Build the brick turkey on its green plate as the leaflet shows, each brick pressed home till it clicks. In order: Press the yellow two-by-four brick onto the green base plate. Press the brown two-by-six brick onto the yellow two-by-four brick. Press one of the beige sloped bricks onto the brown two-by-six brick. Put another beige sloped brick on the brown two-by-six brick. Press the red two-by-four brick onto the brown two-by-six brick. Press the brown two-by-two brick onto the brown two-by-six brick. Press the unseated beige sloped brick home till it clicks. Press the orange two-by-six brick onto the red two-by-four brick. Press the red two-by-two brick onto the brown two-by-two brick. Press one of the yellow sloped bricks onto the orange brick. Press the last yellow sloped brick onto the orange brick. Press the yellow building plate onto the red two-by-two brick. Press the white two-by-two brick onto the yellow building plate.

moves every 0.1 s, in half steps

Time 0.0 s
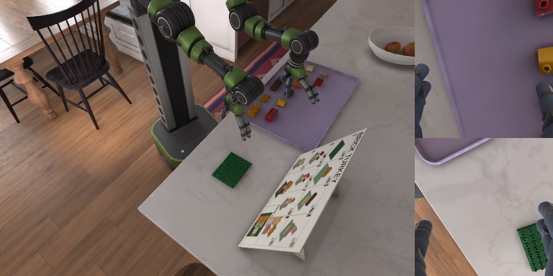C550 R512698427500600500556500417126t500425646i512574647m488574647e464611471 L583697460527588460451548573126t500575645i512426647m488426647e528649541

R493496507 L499498501t500499500i500501500m500501500
R506494494493502493500e494522503 L497492500497496500500t500491500i500509500m500509500
R525490474483504483500e485550513 L496480499494492497500t500488500i500512500m500512500
R545472457473506474500e479568519 L494470494491486497500t500489500i500511500m500511500
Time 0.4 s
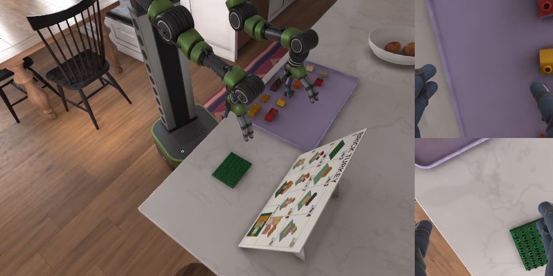C550 R515697424505600495554493416126t500425646i512574647m488574647e463615472 L583696460528587459449549571112t500565646i512436647m488436647e528649542

R551448447467506468500e479568519 L493466493489484497500t500489500i500511500m500511500
R548426441463504464500 L490462493487480499500t500489500i500511500m500511500
R532416441458502460500 L489460495486478497500t500489500i500511500m500511500
R509418448454502458500 L487458493484474499500t500500499i500500499m500500499
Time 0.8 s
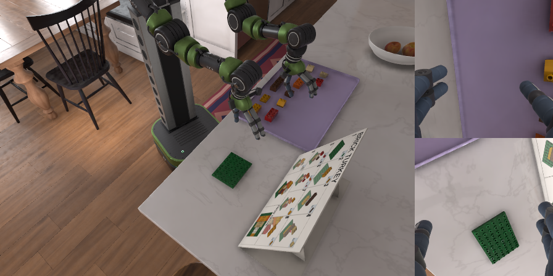C550 R523687415522595476549468419126t500425646i512574647m488574647e457628476 L582690458533584457443554562090t500554646i512447647m488447647e526651543

R473438468451502461500 L486462495486474500500t500492500i500506500m500506500
R439462488453502465500 L483466497487476502500t500497500i500504500m500504500
R411480503454502470500 L482468502489476503500t500495500i500505500m500505500
R384488511457504475500 L476468505486470506500t500491500i500507500m500507500
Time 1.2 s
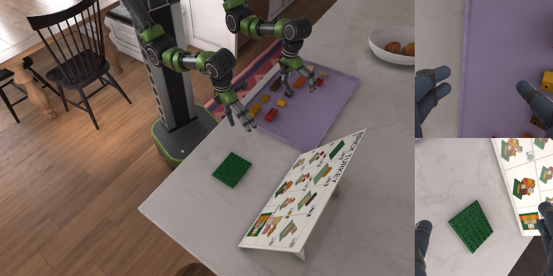C550 R513679411542575449537435434126t500425646i512574647m488574647e443649487 L579684458540580456433558546080t500549646i512452647m488452647e524652544

R362494514460508484500 L469468509483464509500t500480498i500515499m500515499
R346498510467512494500 L459472516485458513500t500501500i500501500m500501500
R342500500472514503500 L454478522488458516500t500507500i500496500m500496500
R340500496479516510500 L448486528489458517500
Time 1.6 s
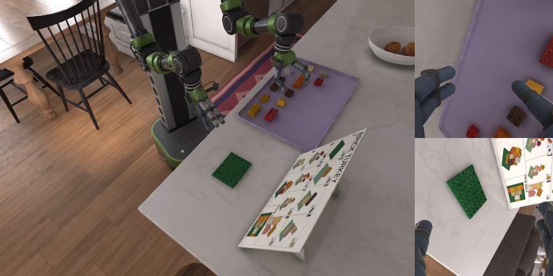C550 R488678411541562433530422445126t500425646i512574647m488574647e425664501 L572679460544580460421556524073t500546646i512456647m488456647e521656547

R342502497482516513500 L445492531490458519500
R342504508483518514500 L438496535493458521500
R342504514483518517500 L434496539495458526500
R343504507483518520500 L431496545496460527500
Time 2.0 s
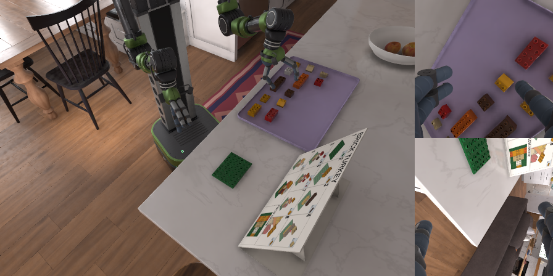C550 R460679412528558424532420450126t500425646i512574647m488574647e413670512 L562678466543584467411545500077t500548646i512454647m488454647e516660552

R344504494485518521500 L430496546496462527500
R344504483489518523500 L430496546498464526500
R344506477495520526500 L430498546500466525500
R344506474499520527500 L432498548502468527500
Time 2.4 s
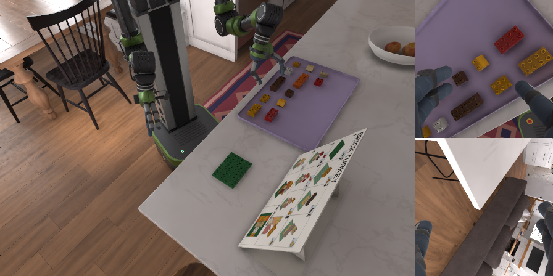C550 R436679410515556419537421452126t500425646i512574647m488574647e406672519 L551678473537589474407533482077t500548646i512454647m488454647e512664558

R344506474500518528500 L430498549503470525500
R343504476503518528500 L432496551503472525500
R344504477506516525500 L430496552505474524500
R344502477513516524500 L432496554506476525500
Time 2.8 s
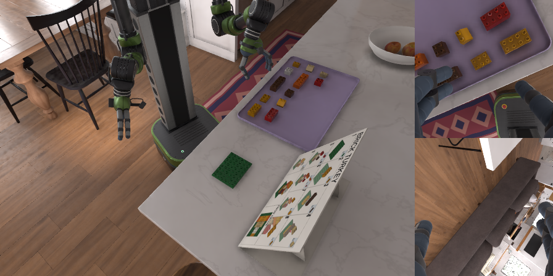C550 R406681405496559420545429445126t500425646i512574647m488574647e404672518 L538678483526595482408518465077t500548646i512454647m488454647e508667564

R343504476517514522500 L433498552507476524500
R343502476523512519500 L434498553509478525500
R341502477526512517500 L436498552509478522500
R341502477530510512500 L439498552509482522500
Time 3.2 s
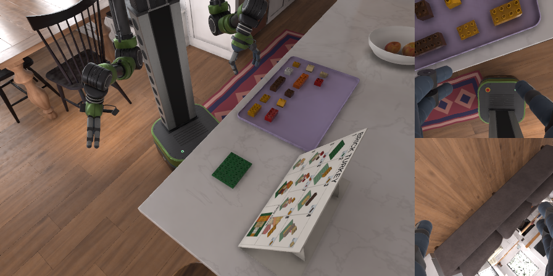C550 R378682401484568429548442434126t500425646i512574647m488574647e400670509 L526678492514598489412508453077t500548646i512454647m488454647e504670570

R341500477531508508500 L443498551509484520500
R343498473535506504500 L449498548507486518500
R345494470535504501500 L455498543509488517500
R360490476533498501500 L464500537509490514500
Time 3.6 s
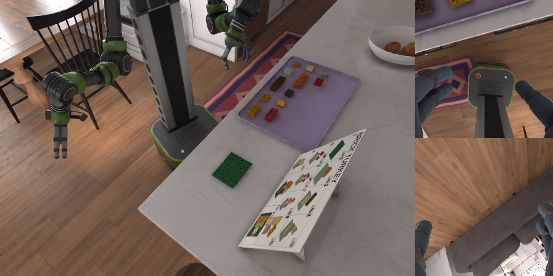C550 R351682396481581445547458422126t500425646i512574647m488574647e391664493 L517677500504600495416501446077t500548646i512454647m488454647e501671576

R378488488528496500500 L474500530507494510500
R408492500520496500500 L479502527507496507500
R435496510513500498500 L485502524506498506500
R465498511
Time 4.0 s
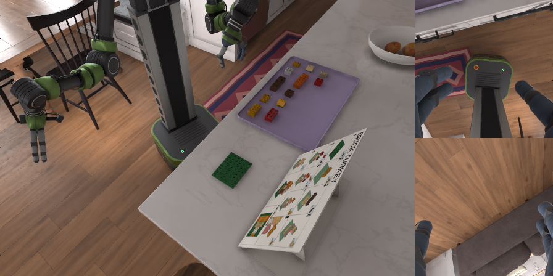C550 R336682396482587455548467418126t500425646i512574647m488574647e383657483 L513678504500600499417500444077t500548646i512454647m488454647e499672579

R485496507503502500500 L497500511
R499498504
hold
hold
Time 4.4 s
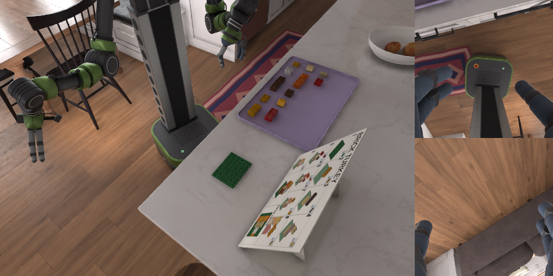C550 R335682396482588456547468418126t500425646i512574647m488574647e382656482 L513678504500600500417500444077t500548646i512454647m488454647e499672579

hold
hold
R501496504
R500494506
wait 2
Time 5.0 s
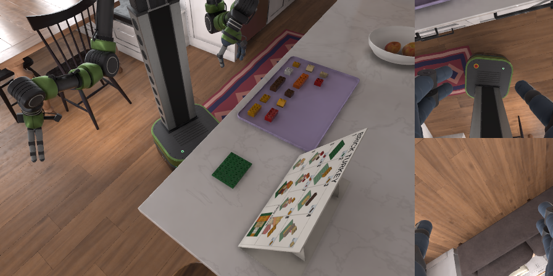C550 R335681396482588456547468418126t500425646i512574647m488574647e382657483 L513678504500600500417500444077t500548646i512454647m488454647e499672579

R501498504
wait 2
B502499501
B508495506
B518488514
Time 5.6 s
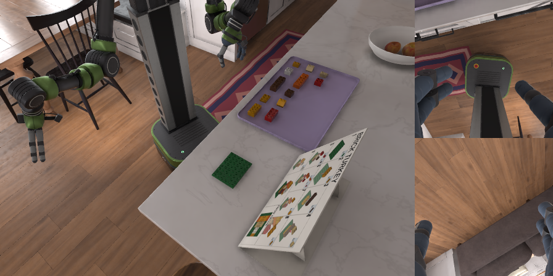C550 R337681394483588455548468419126t500425646i512574647m488574647e382657481 L514678504500600499418499443077t500548646i512454647m488454647e499672578

B529481522
B539475529
B547470535
B553466540
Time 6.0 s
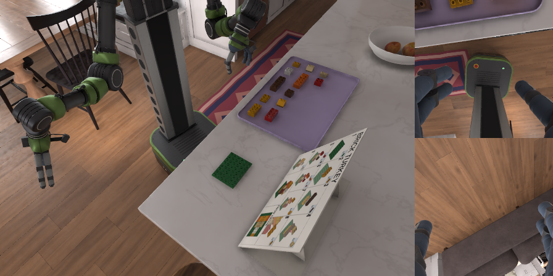C550 R351681370486588454554468422126t500425646i512574647m488574647e391657459 L520678493500600499422499437077t500548646i512454647m488454647e500672566

B556464542
B556465542
B555466541
B551468539
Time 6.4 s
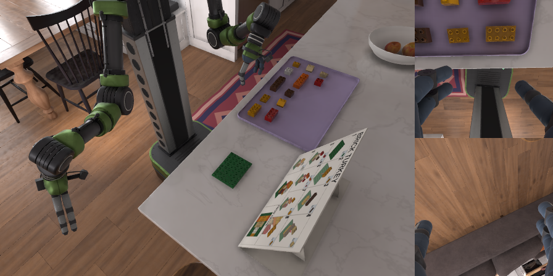C550 R382682329492588453564468430126t500425646i512574647m488574647e407657428 L533678473500600500431500427077t500548646i512454647m488454647e503672546

B545472535
B537477528
B527482521
B516489513
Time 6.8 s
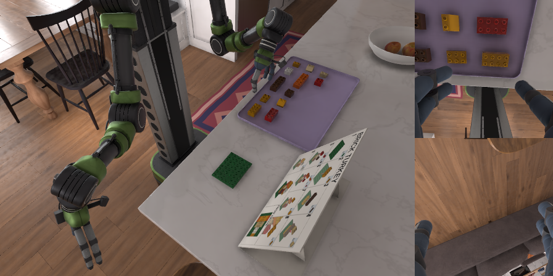C550 R401682310495588453569468435126t500425646i512574647m488574647e421657407 L541678464500600500436500423077t500548646i512454647m488454647e506672533

hold
hold
hold
hold
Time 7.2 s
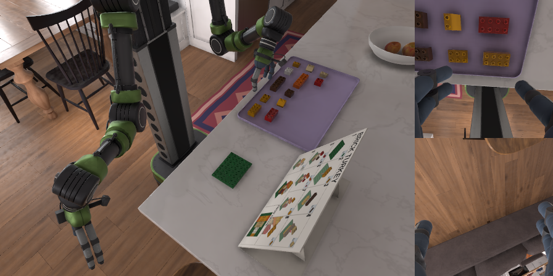C550 R403681310496588452569468436126t500425646i512574647m488574647e422657405 L541678466500600499437499422077t500548646i512454647m488454647e506672532

hold
hold
hold
hold
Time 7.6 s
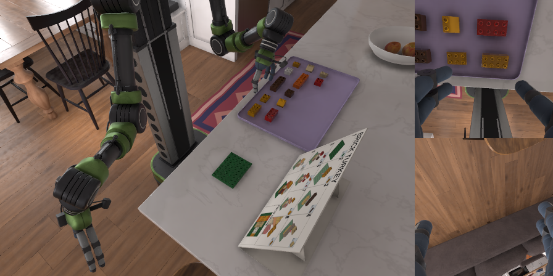C550 R403682308496588452569468436126t500425646i512574647m488574647e422657405 L542678464500600500437500422077t500548646i512454647m488454647e506672532

hold
hold
hold
hold
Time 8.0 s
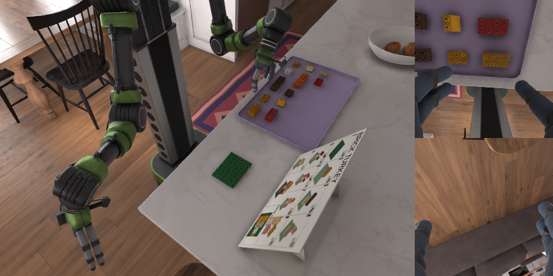C550 R403681309496588452569468436126t500425646i512574647m488574647e422657405 L541678465500600499437499422077t500548646i512454647m488454647e506672532

hold
R499492503e500492500 L499492503e502494499
R500476504e500478500 L500478504e500478500
R498456505e500460500 L500460504e502460499
